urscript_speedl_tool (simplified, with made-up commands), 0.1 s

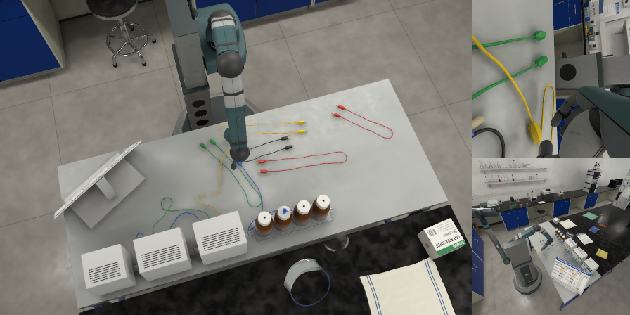R -41 1918 959, 41 81 42, -72 1 70, 14, tips 17 26 107, 17 67 108, 6 43 74. Base. Camera 1943, -3 91 41, 100 3 0

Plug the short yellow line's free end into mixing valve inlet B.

speedl(in_tool([0.017, 0.000, 0.026, -0.02, -0.08, 0.04]), a=5)
rq_move(218)
set_thumb([0.000, 0.000, 0.000])
set_index([0.000, 0.000, 0.000])
set_middle([0.000, 0.000, 0.000])
set_base([0.000, 0.000, 0.00])
